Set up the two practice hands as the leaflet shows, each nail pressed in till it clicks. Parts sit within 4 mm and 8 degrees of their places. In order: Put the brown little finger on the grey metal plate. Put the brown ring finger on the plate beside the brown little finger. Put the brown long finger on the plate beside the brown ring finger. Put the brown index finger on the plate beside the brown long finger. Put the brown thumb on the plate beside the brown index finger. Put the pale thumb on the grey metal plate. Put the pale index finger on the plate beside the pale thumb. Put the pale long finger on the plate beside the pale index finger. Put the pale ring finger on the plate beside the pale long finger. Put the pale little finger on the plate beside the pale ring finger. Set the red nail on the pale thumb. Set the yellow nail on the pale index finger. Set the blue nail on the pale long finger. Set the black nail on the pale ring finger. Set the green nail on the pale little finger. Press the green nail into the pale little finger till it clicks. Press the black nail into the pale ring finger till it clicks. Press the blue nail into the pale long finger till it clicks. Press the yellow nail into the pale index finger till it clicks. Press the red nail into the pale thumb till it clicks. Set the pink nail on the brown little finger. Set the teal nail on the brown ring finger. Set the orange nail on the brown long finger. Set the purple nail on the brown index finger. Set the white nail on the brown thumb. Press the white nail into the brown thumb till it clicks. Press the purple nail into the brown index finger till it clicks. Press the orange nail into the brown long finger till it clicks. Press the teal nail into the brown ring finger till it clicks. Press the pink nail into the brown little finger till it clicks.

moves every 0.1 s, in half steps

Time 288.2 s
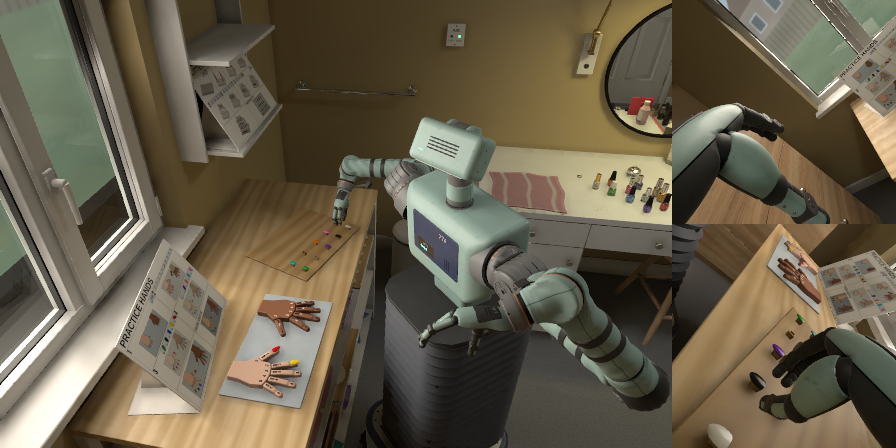C535 R497767643498600495450495413020t513523605i517556605m503555605e571713637 L543668400458591498591542504080t513510603i518411604m503410605e632692396

R476508572504508498500
R481506555503506500500
R487504536503504500500
R491502519
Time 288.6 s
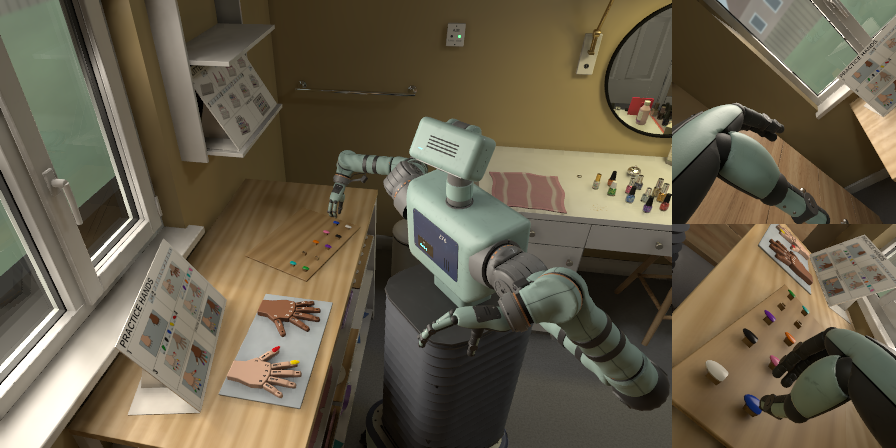C535 R493769656498600496446495416020t513523605i517556605m503555605e563714639 L543668401458591498591542504080t513510603i518411604m503410605e632692396

hold
hold
R499498499501500499500
hold
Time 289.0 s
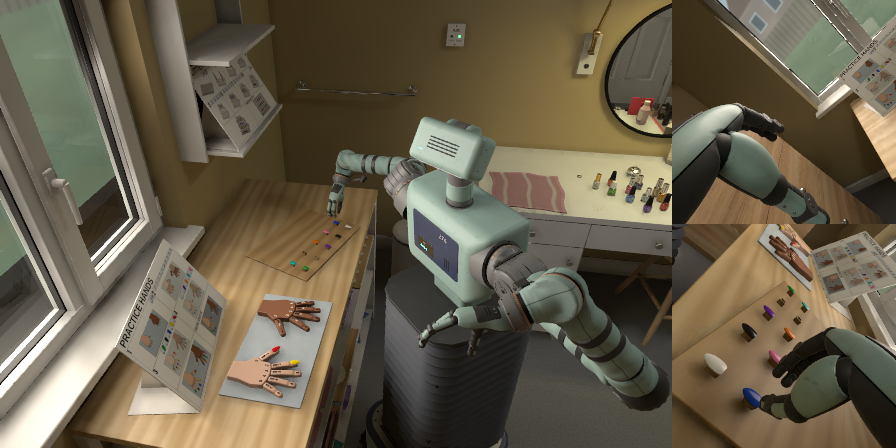C535 R493769656498600496446496416020t513523605i517556605m503555605e562714640 L543668400458591498591542504080t513510603i518411604m503410605e632692396

R500502500t500496499i500503500m500504500
R500512500
R499522499501498499500t500497500
R497532497
